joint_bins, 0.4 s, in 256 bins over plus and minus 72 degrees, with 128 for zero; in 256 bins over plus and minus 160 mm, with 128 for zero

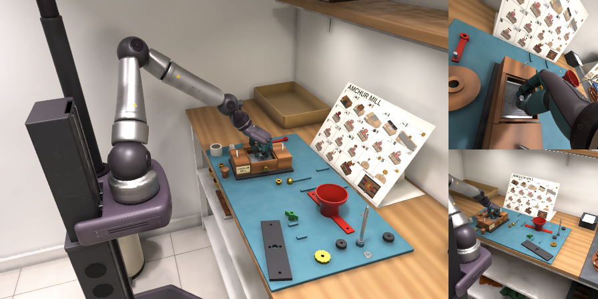R joints -75 48 -61 110 30 21 32, 519 158 69, 0 1 -100, 90 -44 0, 7, tips 15 33 125, 24 54 126, 6 55 125, -10 43 56, -22 42 51. Torso joints 687. Base. Camera 113 -862 748, 22 83 -51, 96 -28 -5

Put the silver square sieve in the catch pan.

128 128 128 128 128 128 128 75 128 118 128 128 141 128 128 139 128 128 127 131 127 127 131 128 128 128 128
